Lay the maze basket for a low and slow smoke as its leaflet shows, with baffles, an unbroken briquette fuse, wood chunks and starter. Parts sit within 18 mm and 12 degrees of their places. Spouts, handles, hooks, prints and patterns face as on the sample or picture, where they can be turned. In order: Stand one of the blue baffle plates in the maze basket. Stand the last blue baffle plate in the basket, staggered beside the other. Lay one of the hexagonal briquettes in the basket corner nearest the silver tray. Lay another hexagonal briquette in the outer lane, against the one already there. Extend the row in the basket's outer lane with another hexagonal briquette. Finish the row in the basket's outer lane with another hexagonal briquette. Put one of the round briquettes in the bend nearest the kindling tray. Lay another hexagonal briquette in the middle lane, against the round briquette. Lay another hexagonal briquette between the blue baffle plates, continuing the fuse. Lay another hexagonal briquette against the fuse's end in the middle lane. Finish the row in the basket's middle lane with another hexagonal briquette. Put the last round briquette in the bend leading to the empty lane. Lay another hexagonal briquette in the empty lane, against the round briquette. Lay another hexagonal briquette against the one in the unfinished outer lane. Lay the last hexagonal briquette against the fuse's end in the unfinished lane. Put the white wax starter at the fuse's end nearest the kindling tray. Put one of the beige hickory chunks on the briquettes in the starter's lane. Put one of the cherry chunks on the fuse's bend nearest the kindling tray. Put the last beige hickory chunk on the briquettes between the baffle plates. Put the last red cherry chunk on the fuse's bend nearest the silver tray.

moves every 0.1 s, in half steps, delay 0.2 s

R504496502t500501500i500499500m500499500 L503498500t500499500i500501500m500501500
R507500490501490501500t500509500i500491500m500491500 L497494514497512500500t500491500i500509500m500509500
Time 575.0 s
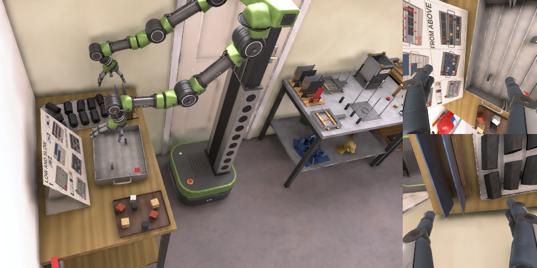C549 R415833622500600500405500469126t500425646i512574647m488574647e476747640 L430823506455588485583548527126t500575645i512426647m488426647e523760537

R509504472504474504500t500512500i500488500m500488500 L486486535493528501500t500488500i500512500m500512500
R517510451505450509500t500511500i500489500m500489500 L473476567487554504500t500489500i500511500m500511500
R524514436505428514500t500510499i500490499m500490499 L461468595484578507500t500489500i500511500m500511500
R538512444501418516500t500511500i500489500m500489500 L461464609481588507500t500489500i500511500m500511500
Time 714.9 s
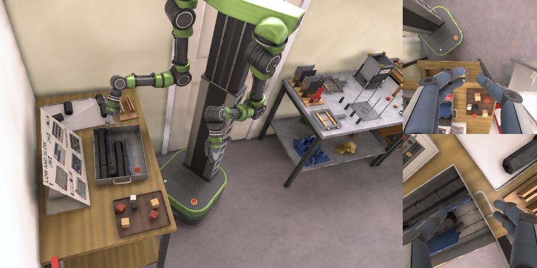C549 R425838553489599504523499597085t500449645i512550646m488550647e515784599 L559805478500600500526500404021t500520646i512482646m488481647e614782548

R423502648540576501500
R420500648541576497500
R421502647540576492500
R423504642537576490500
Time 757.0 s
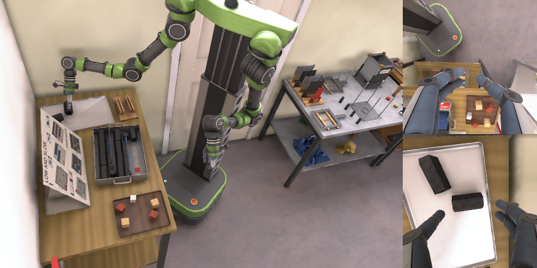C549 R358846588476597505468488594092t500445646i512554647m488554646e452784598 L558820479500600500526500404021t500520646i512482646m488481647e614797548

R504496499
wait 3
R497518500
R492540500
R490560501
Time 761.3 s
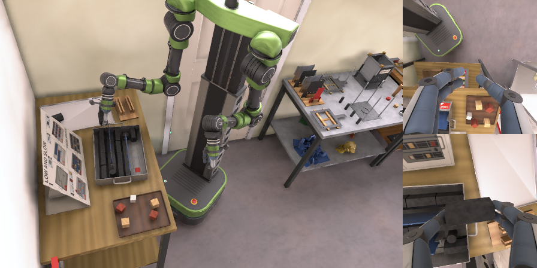C549 R419835549476597507474487596074t500455645i512545646m488545646e502801594 L559820479500600500526500404021t500520646i512482646m488481647e614797548

R651500412499504499500
R649500413497504500500
R642506417497504500500
R615528432
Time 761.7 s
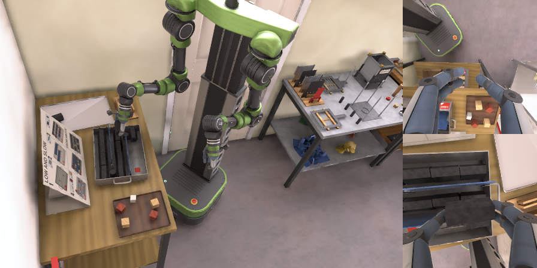C549 R440835537476597508477486596074t500455645i512545646m488545646e514800602 L559820478500600500526500404021t500520646i512482646m488481647e614797548

R583556451
R547574474
R523574489
R509552497
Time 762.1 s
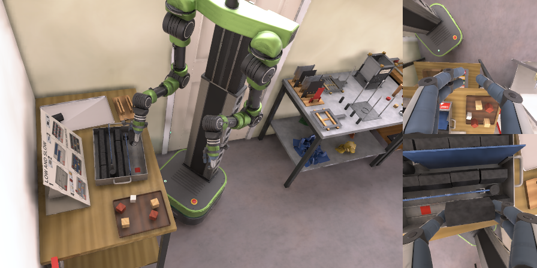C549 R461840524476597508478487597074t500455645i512545646m488545646e514799610 L559820478500600500526500404021t500520646i512482646m488481647e614797548

R503528500
hold
hold
hold
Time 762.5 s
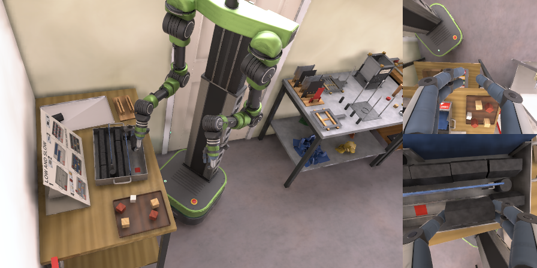C549 R463849523477597507478488597074t500455645i512545646m488545646e514799611 L559820479500600500526500404021t500520646i512482646m488481647e614797548

hold
hold
hold
R499498501
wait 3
R500514503502502496500
R500528506503502492500
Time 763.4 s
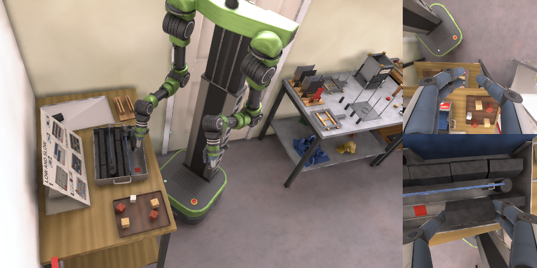C549 R462849523477597507478488597074t500455645i512545646m488545646e514799611 L559820478500600500526500404021t500520646i512482646m488481647e614797548

R500544506
R500552503
R501552501
R501548501
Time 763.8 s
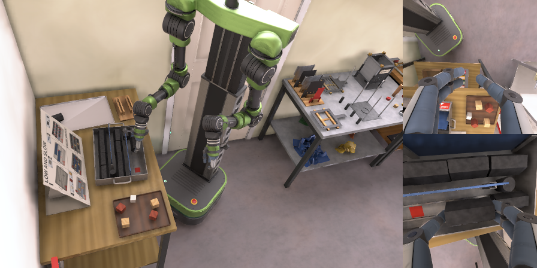C549 R462853524480598508479487597074t500455645i512545646m488545646e514799610 L559820478500600500526500404021t500520646i512482646m488481647e614797548

R501532501
hold
hold
hold
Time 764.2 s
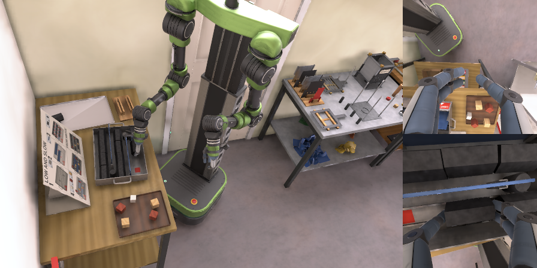C549 R462860524480598509479487597074t500455645i512545646m488545646e514799610 L559820478500600500526500404021t500520646i512482646m488481647e614797548

hold
R501500501t500511500i500491500m500491500
Rt500499500i500500501m500499500
Rt500498500i500501500m500501500
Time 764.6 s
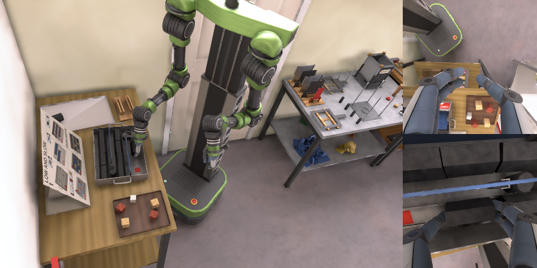C549 R462861524480598509479487597074t500455645i512545646m488545646e514799610 L559820479500600500526500404021t500520646i512482646m488481647e614797548

Rt500498500i500503500m500503500
Rt500497500i500503500m500504500
Rt500497500i500504500m500504500
Rt500496500i500502500m500502500
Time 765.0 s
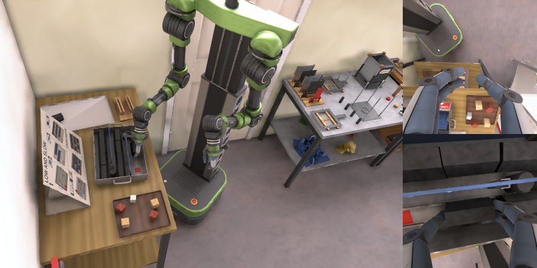C549 R462862524480598509479487597080t500451645i512548647m488548647e514799610 L559820479500600500526500404021t500520646i512482646m488481647e614797548

Rt500498500
R501492501504502502500
R503480500511502503500
R503472506515502505500
R500472514514502503500
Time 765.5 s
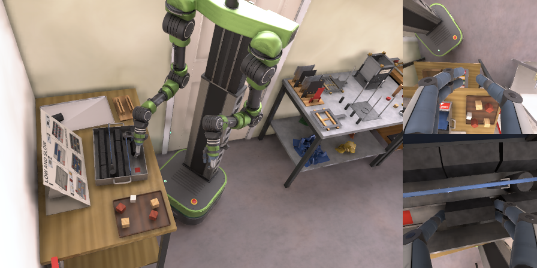C549 R462861524480598510479486597085t500448645i512550647m488550647e514799610 L559820479500600500526500404021t500520646i512482646m488481647e614797548

R497478525511502503500
R494488534
R494494534
hold
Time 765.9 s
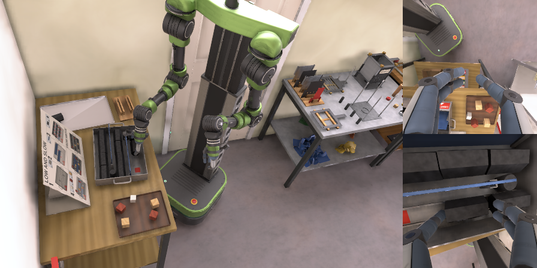C549 R462857526478596517480478596085t500448645i512550647m488550647e512799609 L559820478500600500526500404021t500520646i512482646m488481647e614797548

hold
hold
hold
R500476497t500497500i500504500m500504500
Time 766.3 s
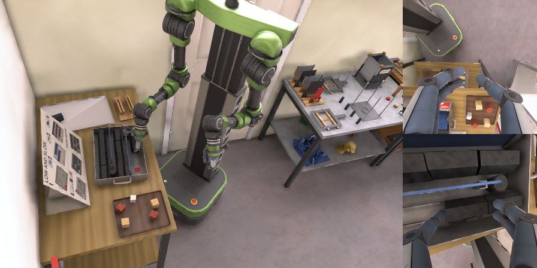C549 R461857530478596518481477596085t500448645i512550647m488550647e514799611 L559820479500600500526500404021t500520646i512482646m488481647e614797548

R502450493
R497418494499500499500
R487402501496504498500
R456414514487512495500t500499500
R420438529479520492500
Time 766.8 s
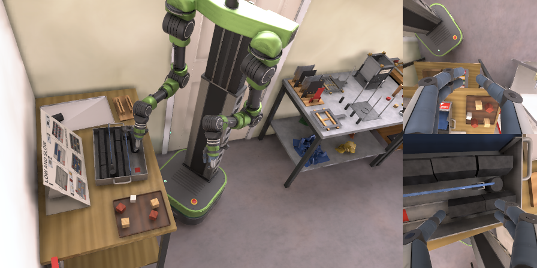C549 R461850529478596518481478596091t500446645i512553647m488553647e514799610 L559820478500600500526500404021t500520646i512482646m488481647e614797548

R384466541469528491500
R359484549465534492500
R346494553466540494500
R340498556470542495500
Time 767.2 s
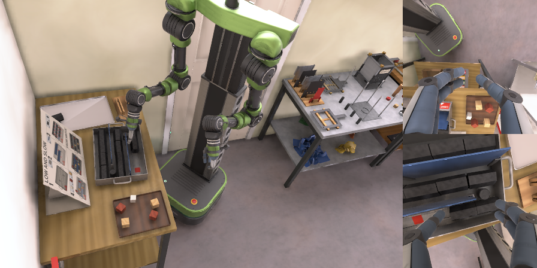C549 R451839532483598510489488599092t500445645i512554647m488554647e515799606 L559820478500600500526500404021t500520646i512482646m488481647e614797548

R340498556475544497500
R340498556479546498500
R342498554483546500500
R342498554486546500500
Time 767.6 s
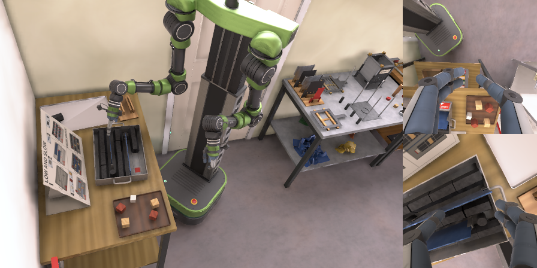C549 R426838540488599495511506599092t500445645i512554647m488554647e510800598 L559820479500600500526500404021t500520646i512482646m488481647e614797548

R343498553487546498500
R343500553489546500500
R342500551492546500500
R342502551494548497500
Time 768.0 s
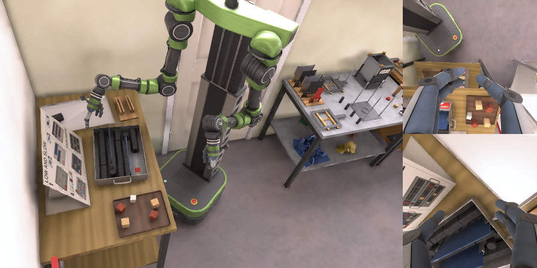C549 R399838548488599489537515592092t500445645i512554647m488554647e495800592 L559820478500600500526500404021t500520646i512482646m488481647e614797548

R343504550497548494500
R345506549503548492500
R349510547506546489500
R360516542507542487500
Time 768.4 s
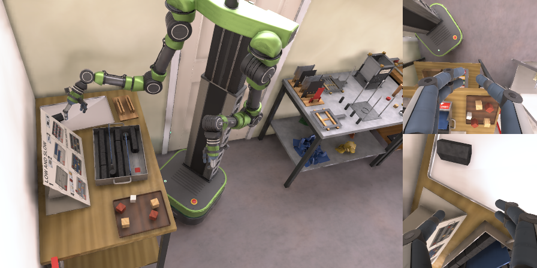C549 R373839556487598488560518578092t500445645i512554647m488554647e476796590 L558820479500600500526500404021t500520646i512482646m488481647e614797548

R395528531506532489500
R434536518504520493500
R472530508
R493516501503504500500
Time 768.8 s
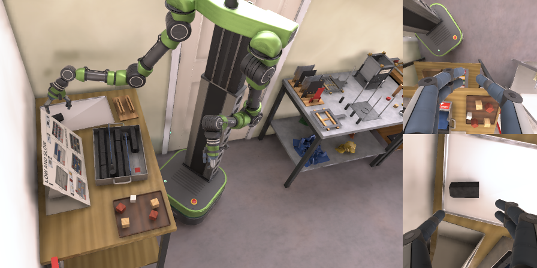C549 R350842564492599493577511562092t500445645i512554647m488554647e454786589 L558820479500600500526500404021t500520646i512482646m488481647e614797548

R500504500
hold
hold
hold
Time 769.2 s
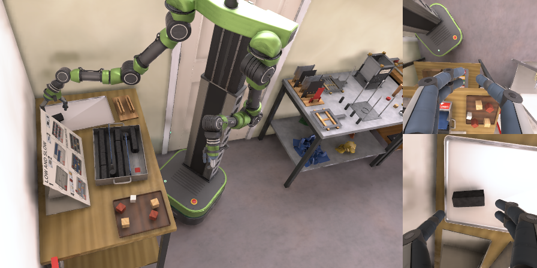C549 R346846565493600495580508559092t500445645i512554647m488554647e449782588 L558820479500600500526500404021t500520646i512482646m488481647e614797548

hold
hold
R504496499
hold
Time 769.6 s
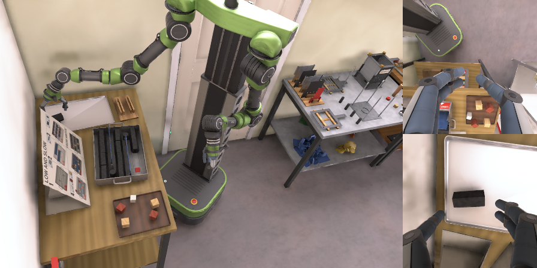C549 R346846565493600495580508559092t500445645i512554647m488554647e449782588 L558820479500600500526500404021t500520646i512482646m488481647e614797548

hold
hold
R499516499
R496534498
R493552498
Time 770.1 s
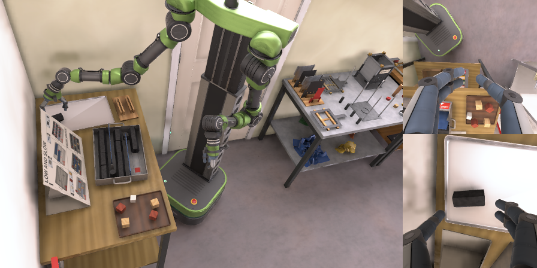C549 R346846565493600495580508559092t500445645i512554647m488554647e450782588 L558820479500600500526500404021t500520646i512482646m488481647e614797548

R493558498
R496556498
R500548500
R503530500
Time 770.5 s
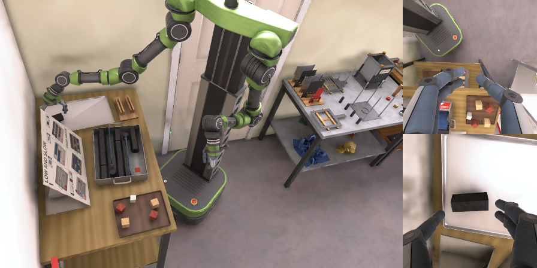C549 R345852564493600495580508559092t500445645i512554647m488554647e446780588 L558820479500600500526500404021t500520646i512482646m488481647e614797548

hold
hold
hold
hold
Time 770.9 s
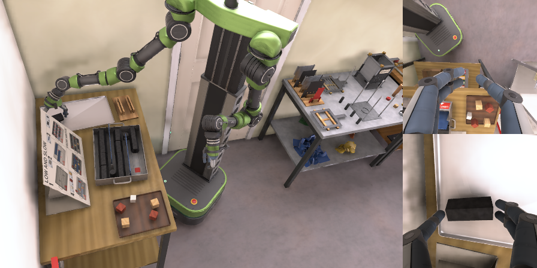C549 R344860564493600495580508559092t500445645i512554647m488554647e444778587 L558820479500600500526500404021t500520646i512482646m488481647e614797548

Rt500506500i500496500m500495500
hold
Rt500506500i500496500m500495500
Rt500506500i500496500m500495500
Rt500506500i500496500m500495500
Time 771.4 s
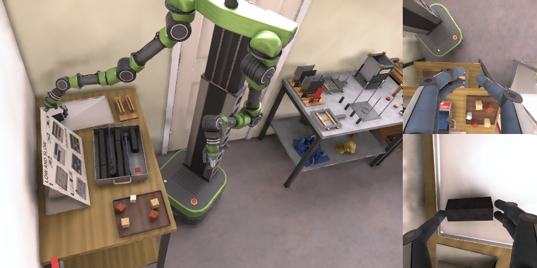C549 R344860564493600495580508559085t500449645i512551647m488551647e444778587 L558820479500600500526500404021t500520646i512482646m488481647e614797548

Rt500501500i500496500m500495500
Ri500495500m500499500
Rt500501500i500501500
Rt500510500i500496500m500495500
Rt500518499i500490500m500488500
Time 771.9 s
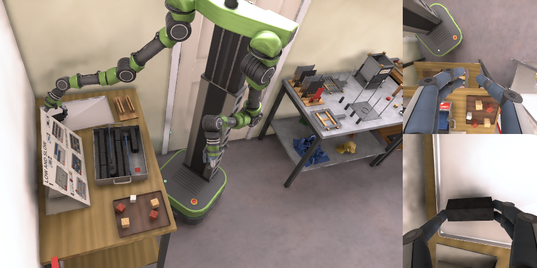C549 R344860564493600495580508559078t500452645i512547647m488547647e444778587 L558820479500600500526500404021t500520646i512482646m488481647e614797548

Rt500523497i500484499m500483499
hold
R503484500t500521497i500482499m500481499
R503458500m500481498
R513432499499498501500
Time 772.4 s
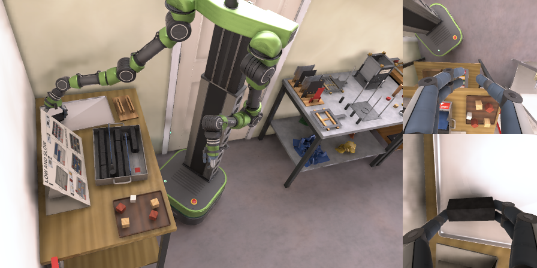C549 R344860564493600495580508559074t500456645i512547647m488547647e444778587 L558820479500600500526500404021t500520646i512482646m488481647e614797548

R534412495499494501500
R570412489500488500500
R608422483500480500500
R636436478500474500500
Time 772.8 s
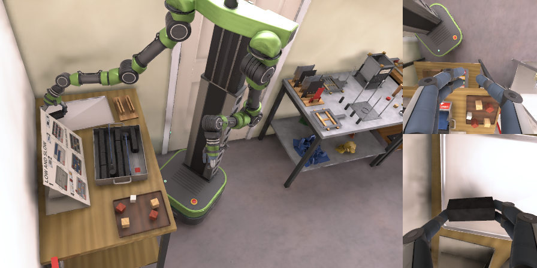C549 R345854564493600495580509560073t500456645i512547647m488547647e449782588 L558820479500600500526500404021t500520646i512482646m488481647e614797548

R655446474500470500500
R659452470500468500500
R662458464500466497500
R661466457500464497500
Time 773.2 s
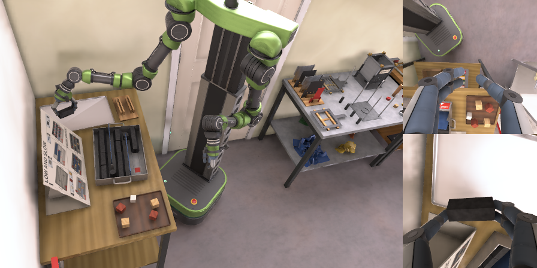C549 R365841561493600494571509569073t500456645i512547647m488547647e467792589 L559820479500600500526500404021t500520646i512482646m488481647e614797548

R660474447500462497500
R657482442499462499500
R656490434499460499500
R654494430499458499500
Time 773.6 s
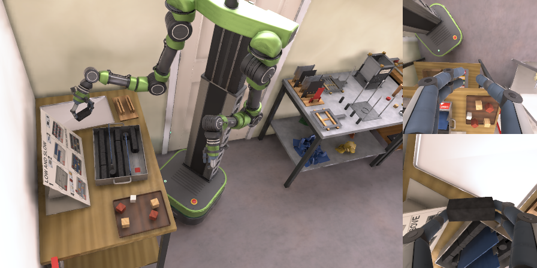C549 R390835554494600493557509582073t500456645i512547647m488547647e486799591 L559820479500600500526500404021t500520646i512482646m488481647e614797548

R653498426499458499500
R650498426500458500500
R650500426500458500500
R649500422499458499500
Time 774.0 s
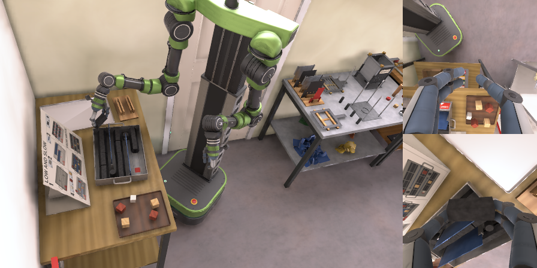C549 R415833543496600492537509592073t500456645i512547647m488547647e502801594 L559820479500600500526500404021t500520646i512482646m488481647e614797548

R646500416500456497500
R639500409500456497500
R631500397499454499500
R619502390499454499500
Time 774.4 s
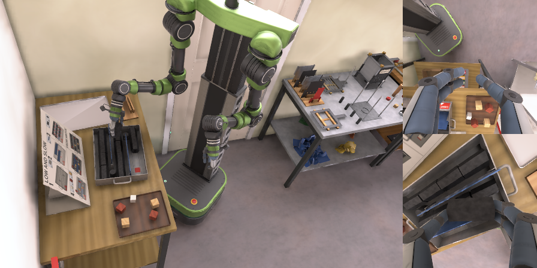C549 R439833530498600492515508599073t500456645i512547647m488547647e512800600 L559820478500600500526500404021t500520646i512482646m488481647e614797548

R608502384497454497500
R589520396499460499500
R564546422499470499500
R539568451499482499500
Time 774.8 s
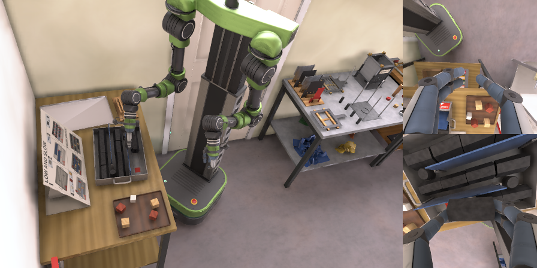C549 R459834513500600492489508599073t500456645i512547647m488547647e509800601 L559820479500600500526500404021t500520646i512482646m488481647e614797548

R520574475
R510560490
R504536499
R501516501
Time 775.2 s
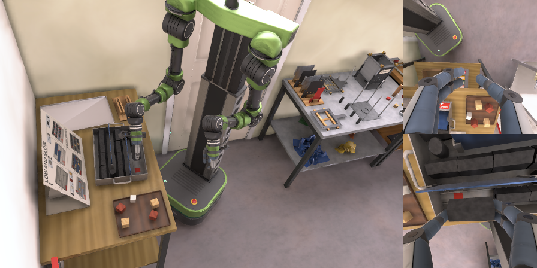C549 R467843503502600492476508597073t500456645i512547647m488547647e506801598 L559820478500600500526500404021t500520646i512482646m488481647e614797548

hold
hold
hold
hold
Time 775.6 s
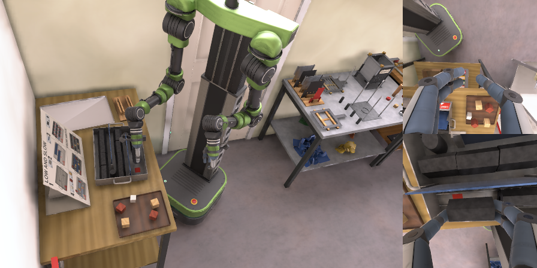C549 R468847503502600492476509597073t500456645i512547647m488547647e507801598 L559820478500600500526500404021t500520646i512482646m488481647e614797548

hold
hold
R500498503
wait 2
R501514504
R500530506
R500544506
R500550503500500503500
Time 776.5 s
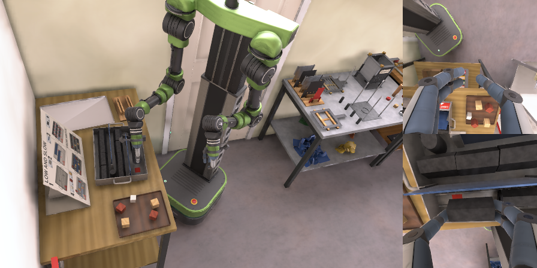C549 R467849503502600492476509597073t500456645i512547647m488547647e507800598 L559820478500600500526500404021t500520646i512482646m488481647e614797548

R501552501
R501546501
R501530501
hold
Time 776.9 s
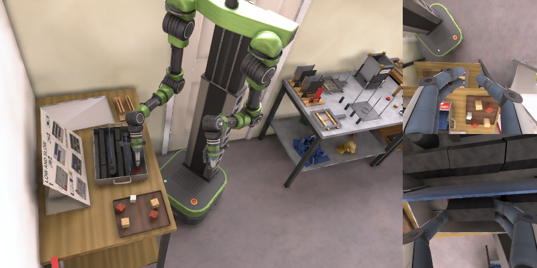C549 R467856503501600492476508597073t500456645i512547647m488547647e507800599 L559820478500600500526500404021t500520646i512482646m488481647e614797548

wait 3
R500500503t500511499i500491500m500490500
Rt500501500i500500501m500500501
Rt500498500i500502500m500502500
Rt500497500i500503500m500503500
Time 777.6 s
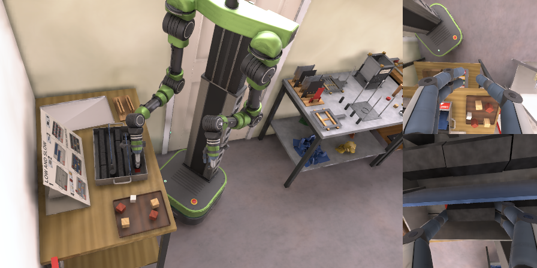C549 R467860503501600492476508597074t500456645i512547647m488547647e507800599 L559820478500600500526500404021t500520646i512482646m488481647e614797548

Rt500497500i500503500m500503500
Rt500497500i500503500m500503500
R501498501i500501500
Ri500499500
R501496501506500500500
R501492499517500503500
R502488496528500506500t500498500m500499500
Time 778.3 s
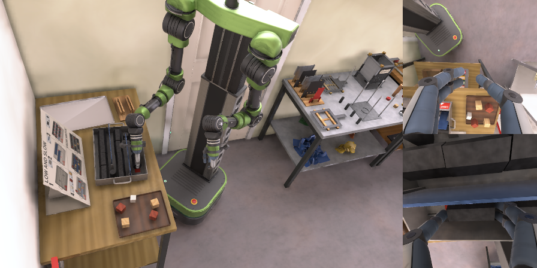C549 R467860503501600492476508597083t500451645i512551647m488551647e507800599 L559820478500600500526500404021t500520646i512482646m488481647e614797548

R503484494541500511500
R501484501544500511500
R497486514537500509500i500500499
R494490531522502506500
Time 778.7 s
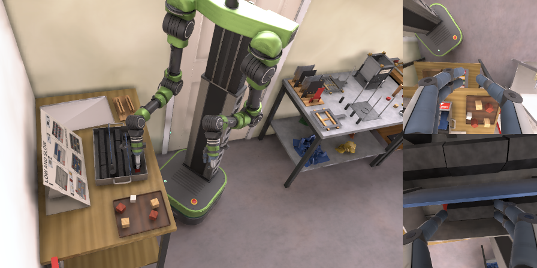C549 R467859503498600505476495597084t500450645i512550647m488551647e504801594 L559820479500600500526500404021t500520646i512482646m488481647e614797548

R490492542511500503500
R492496541
R494498528
hold
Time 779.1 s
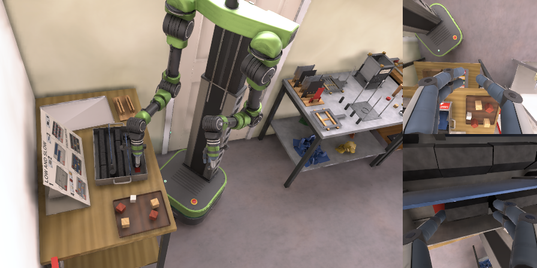C549 R466857507494598521477478595085t500449645i512550646m488551647e503800590 L559820478500600500526500404021t500520646i512482646m488481647e614797548

hold
hold
hold
R503476497500502500500
